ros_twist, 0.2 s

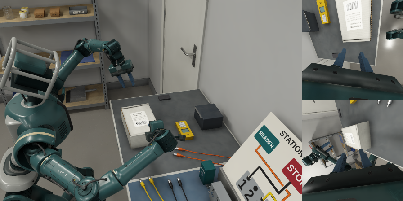R 500 -226 1042, -4 86 -50, 2 -50 -86, 40. L 461 118 1071, 30 -8 -95, -90 30 -31, 40. Base. Camera 298 -1069 1796, 19 80 -57, 97 -23 0

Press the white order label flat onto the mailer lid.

right_twist: {linear: {x: 0.000, y: 0.000, z: 0.000}, angular: {x: 0.00, y: 0.00, z: 0.00}}
right_gripper: {position: 0.040}
left_twist: {linear: {x: -0.004, y: 0.012, z: 0.005}, angular: {x: 0.00, y: 0.00, z: 0.00}}
left_gripper: {position: 0.040}
cmd_vel: {linear: {x: 0.000, y: 0.000}, angular: {z: 0.00}}
